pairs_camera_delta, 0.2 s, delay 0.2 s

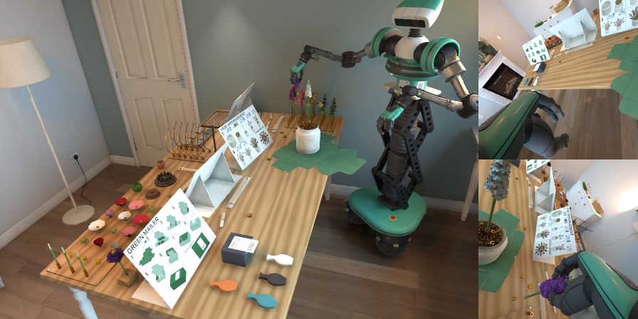R 394 -525 2377, 7 79 61, -86 36 -37, 22, tips 15 29 124, 23 64 125, 6 68 125, -10 43 56, -22 41 51. L 740 -146 1778, 9 86 50, 93 -25 26, 28, tips 15 -25 124, 24 -68 126, 6 -69 125, -10 -40 66, -21 -39 60. Base. Camera 1152, -9 -86 -50

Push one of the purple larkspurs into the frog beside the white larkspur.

R: position x=+47 y=+15 z=-86 rotation rx=+1.0 ry=-4.4 rz=-1.2 grip=-15 thumb thumb_x=+2 thumb_y=+20 thumb_z=-7 index index_x=-1 index_y=-9 index_z=-3 middle middle_x=+0 middle_y=-11 middle_z=-4 ring ring_x=+0 ring_y=+0 ring_z=+0 little little_x=+0 little_y=+0 little_z=+0 | L: position x=+0 y=+0 z=+0 rotation rx=+0.0 ry=+0.1 rz=+0.1 thumb thumb_x=+0 thumb_y=+0 thumb_z=+0 index index_x=+0 index_y=+0 index_z=+0 middle middle_x=+0 middle_y=+0 middle_z=+0 ring ring_x=+0 ring_y=-1 ring_z=+0 little little_x=+0 little_y=+0 little_z=+0 | base forward=+0 left=+0 turn_left=+0.0
